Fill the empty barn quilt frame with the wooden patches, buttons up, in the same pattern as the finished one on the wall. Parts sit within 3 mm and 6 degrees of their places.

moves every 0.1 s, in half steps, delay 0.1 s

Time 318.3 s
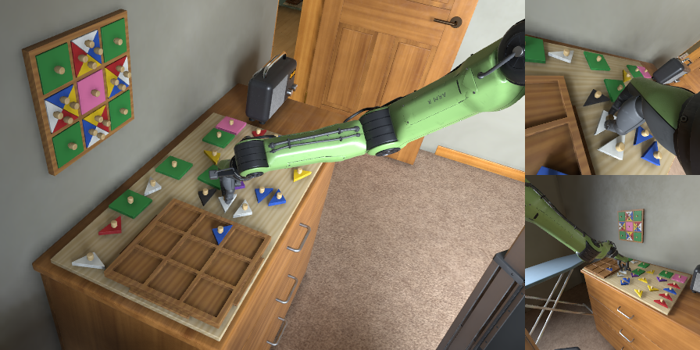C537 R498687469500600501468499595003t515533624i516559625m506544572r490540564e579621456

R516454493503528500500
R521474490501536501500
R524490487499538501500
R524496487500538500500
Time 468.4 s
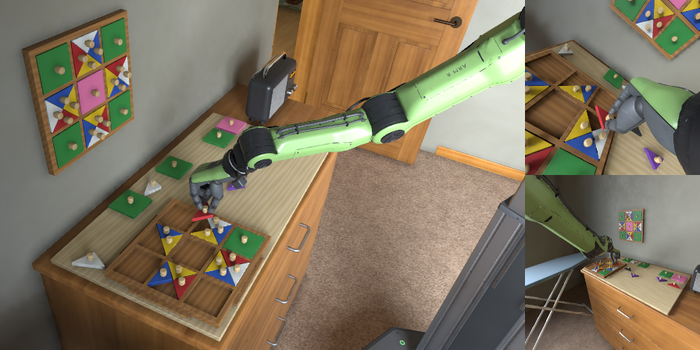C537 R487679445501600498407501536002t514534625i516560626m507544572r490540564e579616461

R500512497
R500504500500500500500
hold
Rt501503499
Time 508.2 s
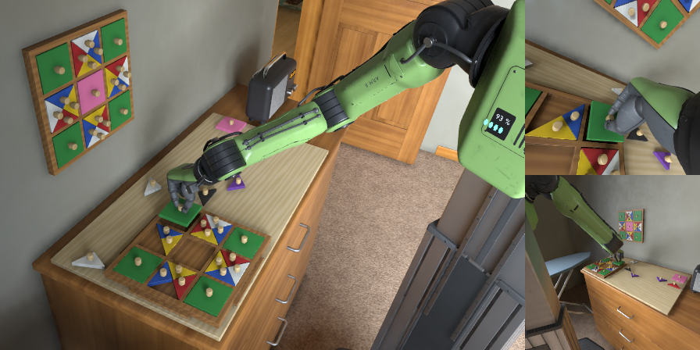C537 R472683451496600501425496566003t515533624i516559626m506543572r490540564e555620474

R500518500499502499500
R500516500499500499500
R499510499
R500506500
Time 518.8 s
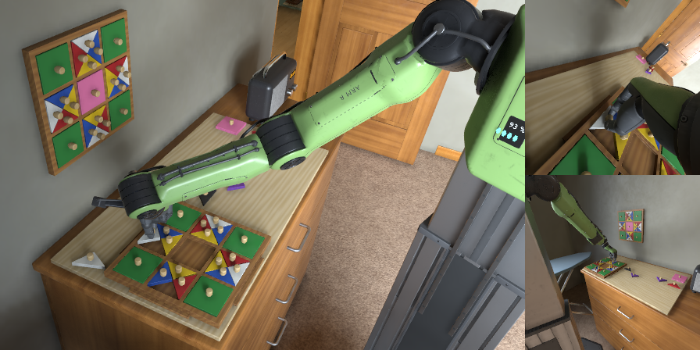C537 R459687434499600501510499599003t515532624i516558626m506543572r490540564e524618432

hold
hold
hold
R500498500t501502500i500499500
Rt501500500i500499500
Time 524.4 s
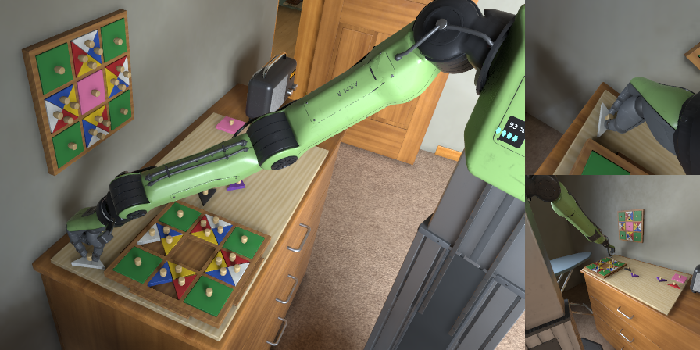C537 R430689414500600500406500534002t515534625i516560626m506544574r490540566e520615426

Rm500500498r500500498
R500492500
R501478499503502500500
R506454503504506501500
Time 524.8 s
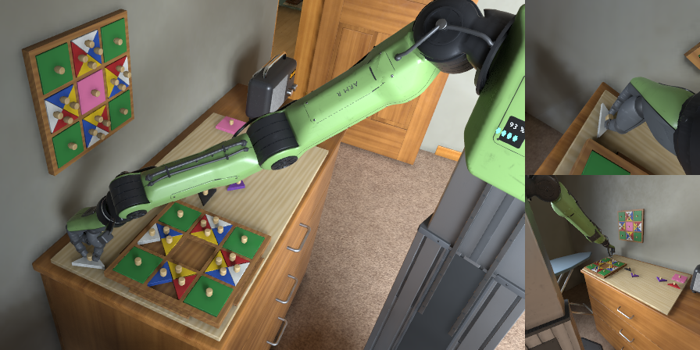C537 R430689414500600500406500534003t515534625i516559626m506544572r490540564e520615427

R513440507504512501500
R527450519503522500500
R541472527500532497500
R548490531497538497500
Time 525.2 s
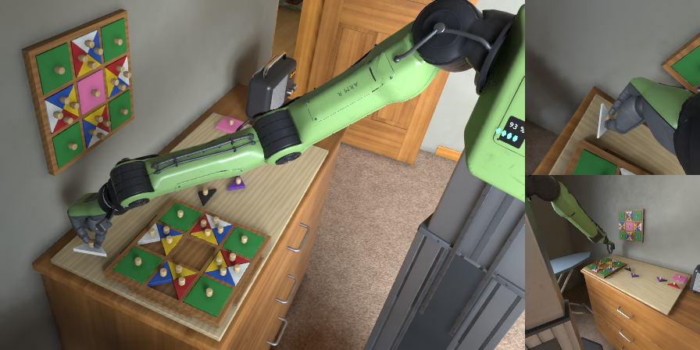C537 R432679415499600503409498542003t515534625i516559626m506544572r490540564e522616434

R548496534499538499500
R549500536500538500500
R552500536500538500500
R552500533501538501500
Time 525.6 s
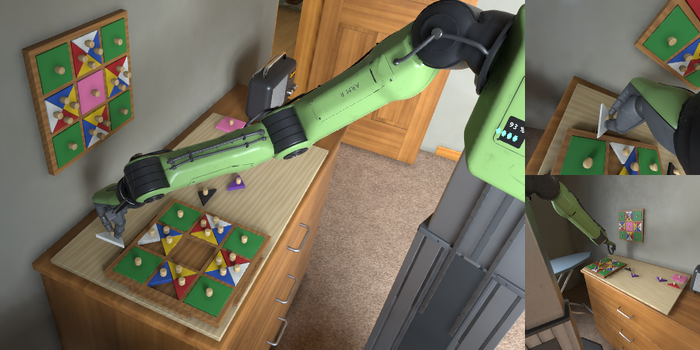C537 R442678422500600502424499565003t515534625i516559626m506544572r490540564e526618441

R549498530501534501500
R544500527503530503500
R534500523503524503500
R524500516503516500500
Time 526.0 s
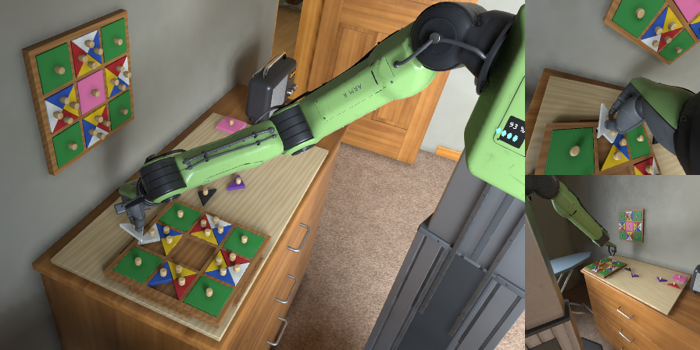C537 R452677429499600502442497581003t515534625i516559626m506544572r490540564e530619446

R514500509503510500500
R507500504
hold
hold
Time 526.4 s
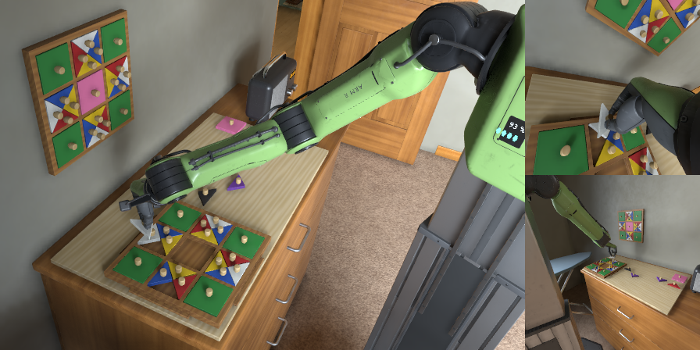C537 R456678431498600504449496586003t515534625i516559626m506544572r490540564e532620448

hold
R499500499500500500500
B499500501
B494500509
B485500525
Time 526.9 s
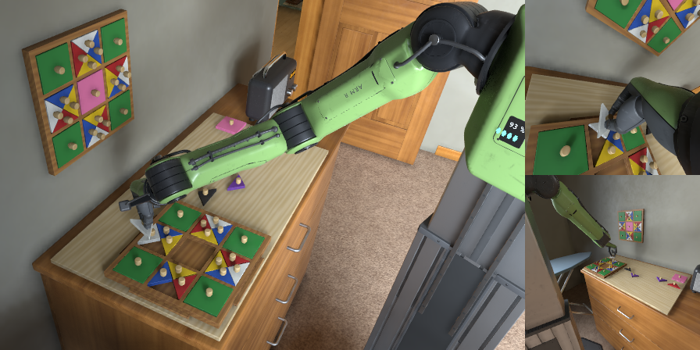C537 R456678431499600504448496586003t515534625i516559626m506544572r490540564e532620448

R503498500 B475499544
R506496500 B466498558
R504496499 B460498567
B458497569
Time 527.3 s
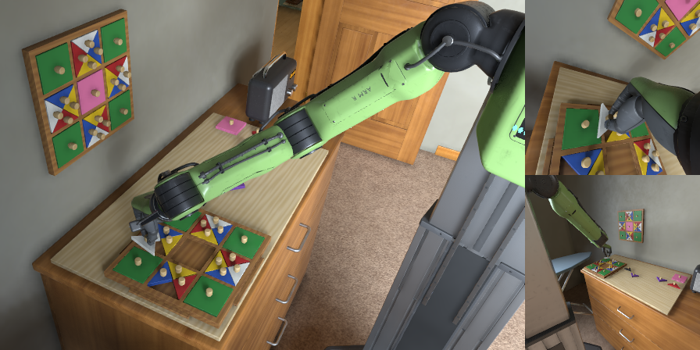C537 R461678417498600503438496579003t515534625i516559626m506544572r490540564e533620445

B460497567
B465498559
B473499544
B483499528
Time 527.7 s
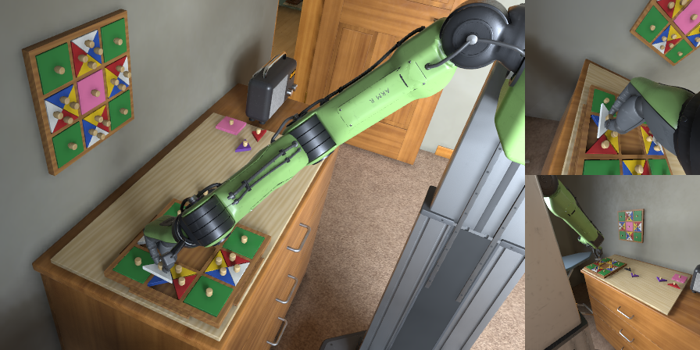C537 R471677400498600503425496566003t515534625i516559626m506544572r490540564e538620439

R499502499
R497502500
hold
hold
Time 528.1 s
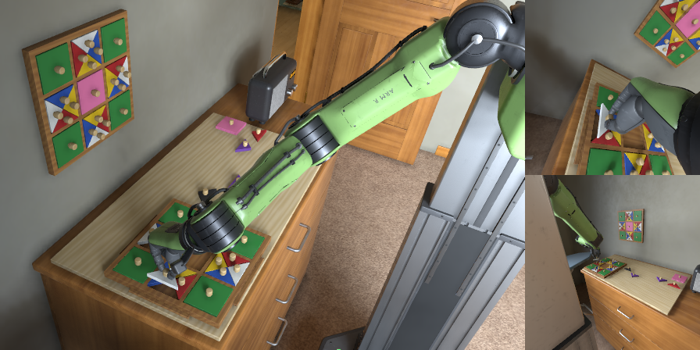C537 R473677397497600503423496564003t515534625i516559626m506544572r490540564e539620439

hold
R503506506
R501514507500502500500
R500520506499502499500
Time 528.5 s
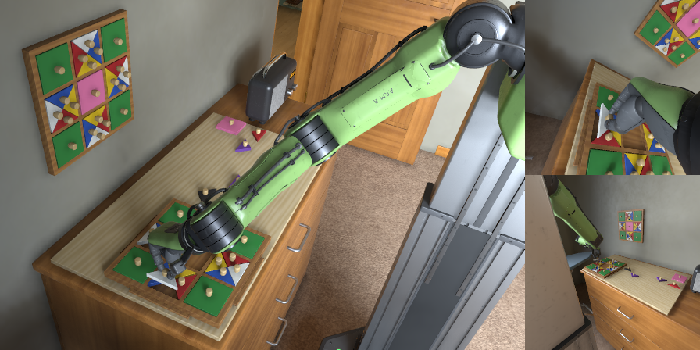C537 R473678398497600503423496564003t515534625i516559626m506544572r490540564e539620439

R500516503
R500510500
hold
hold
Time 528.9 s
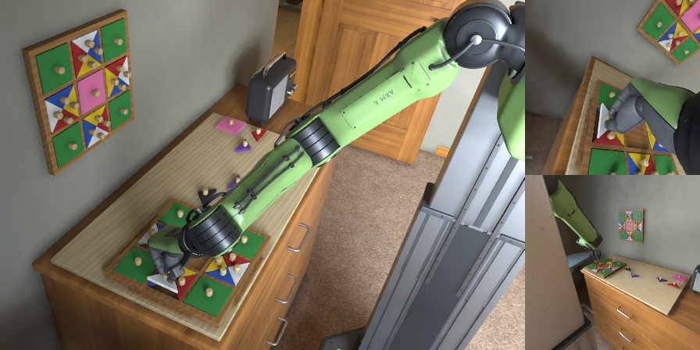C537 R473681398498600502423497564003t515534625i516559626m506544572r490540564e539620439

hold
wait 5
R499508499499500499500
R500516497497498500500
R501520499496498499500
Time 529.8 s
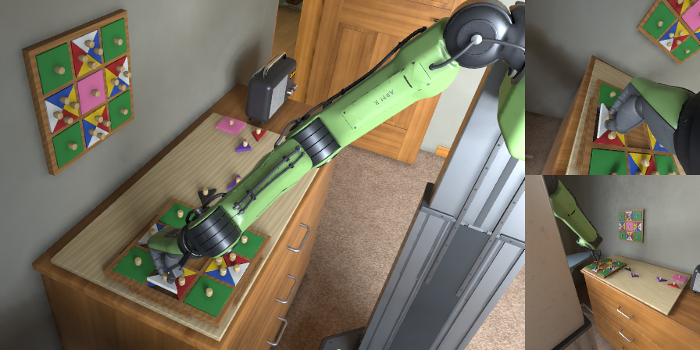C537 R473682398498600502423498564003t515534625i516559626m506544572r490540564e540620438

R503520500
R500518500
R499514499499500499500
hold
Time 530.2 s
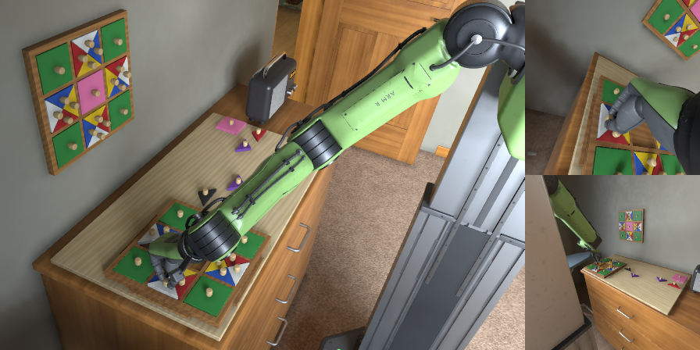C537 R473686398499600500423499564003t515534625i516559626m506544572r490540564e540621438

R501502499
hold
R501500501
hold
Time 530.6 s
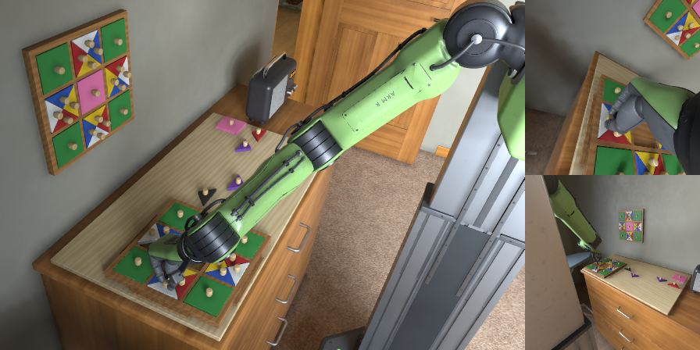C537 R473687398499600500423500564003t515534625i516559626m506544572r490540564e541621437

hold
R500498500t501502499i500499499m500500499r500500499
Rt500501500i500499500
R500496500t500499500i500501500m500500501r500500501
R500496500t500498500i500502500m500500501r500500501
R500488500501500501500t500496500i500504500
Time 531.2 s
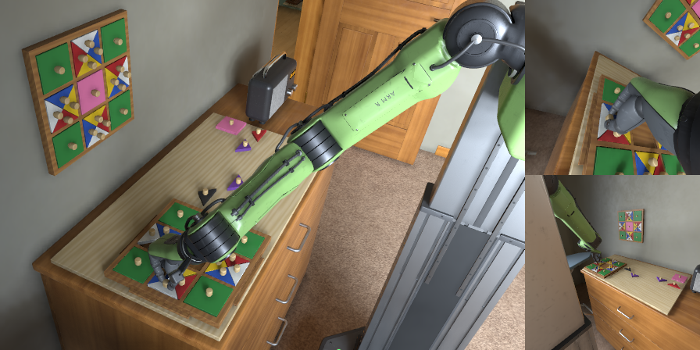C537 R473687398499600500423500564004t515533625i516560626m506544572r490540564e540621437

R499478501503500503500t500495500i499505500
R487468521506496509500t500495500i499506500
R473466546508490514500m500500501r500500501
R460478573508480520500i500502500
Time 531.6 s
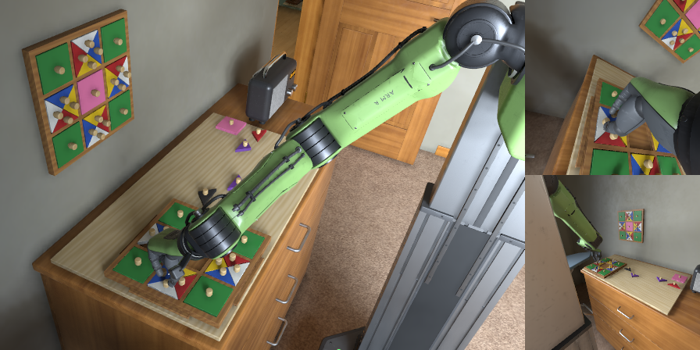C537 R472682399497600502422496563011t515528625i515564626m506544573r490540564e540620440

R453492589507474521500
R453500597508470520500r500500501
R455498594507466518500m500500501
R463498590506464514500
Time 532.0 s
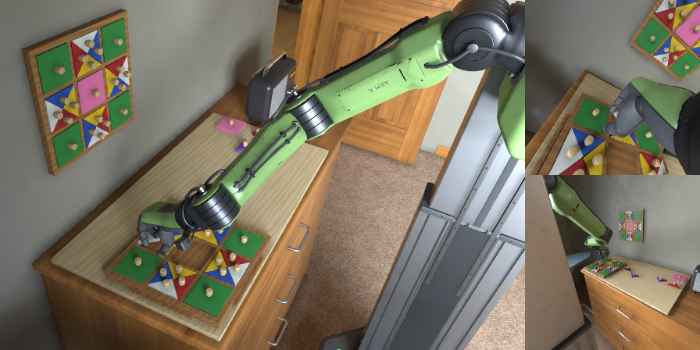C537 R462680417482598506415482549013t515527625i515566626m506544574r490540565e537613456

R470498583503462509500
R477500579503462503500
R481498572503462497500
R487498564504462493500
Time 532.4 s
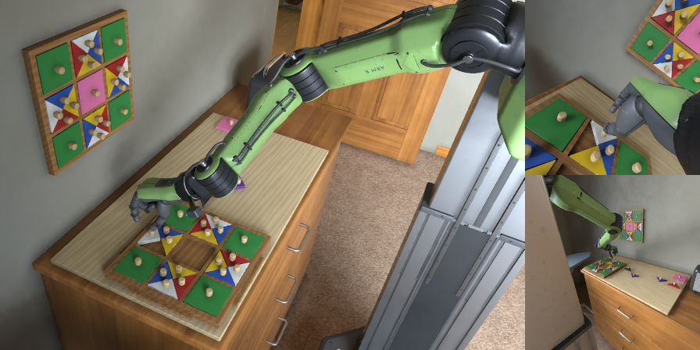C537 R455680434474597503406475524013t515527625i515566626m506544575r490540566e534598472

R491498554504462490500
R498500547504464487500
R503500542504464484500
R508500540506466483500
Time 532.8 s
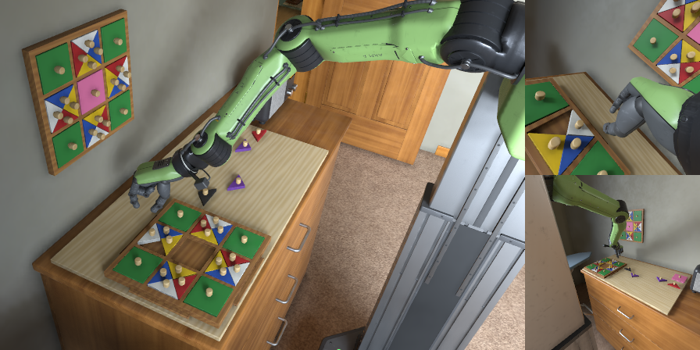C537 R453679446481598499402481497013t515527625i515566626m506544575r490540566e530585477

R512500535506466483500
R518500533504466482500
R524500533503466480500
R531500531502468479500
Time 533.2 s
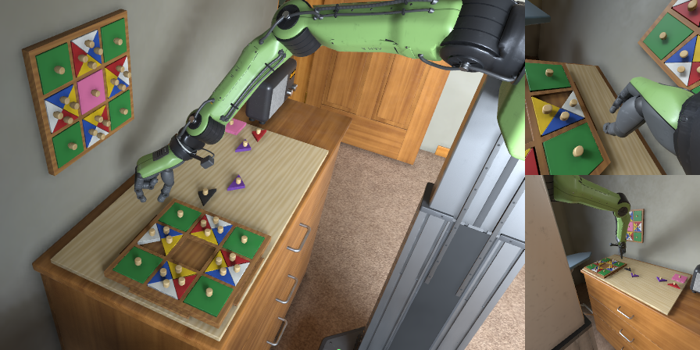C537 R456680453493600500404493473013t515527625i515566626m506544575r490540566e527578478

R537500529502470479500
R535498524502474482500
R530498519502480484500
R524500513501486490500
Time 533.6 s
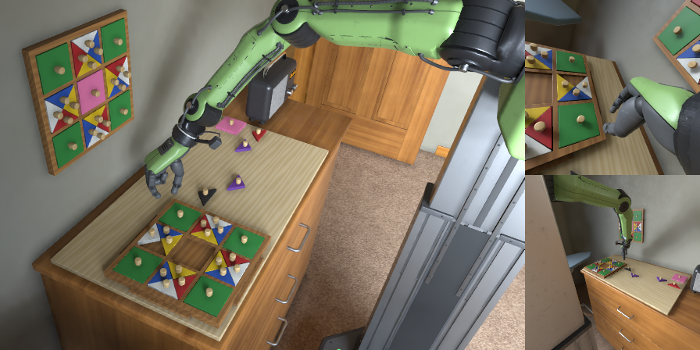C537 R463680459507600501412507453013t515527625i515566626m506544575r490540566e526575478

R517500509501492493500
R510500504500496497500
hold
hold
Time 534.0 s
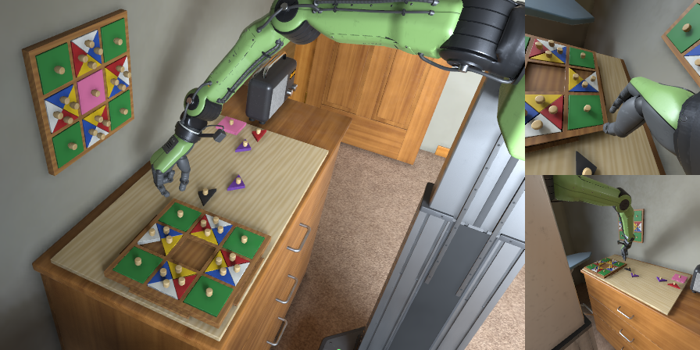C537 R467680462512599502416512447013t515527625i515566626m506544575r490540566e526573478

hold
R500498500500500500500 B499500496
B498500487
B495500471
B492500455
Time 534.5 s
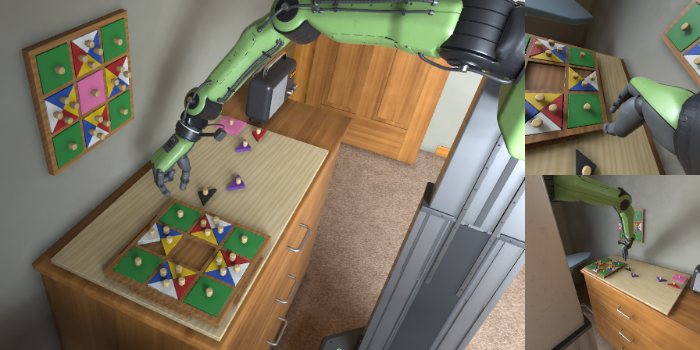C537 R467680463512599502416512448013t515527625i515566626m506544575r490540566e527573480

R503500506 B488501441
B487501430
B485501422
R501500501 B485501419
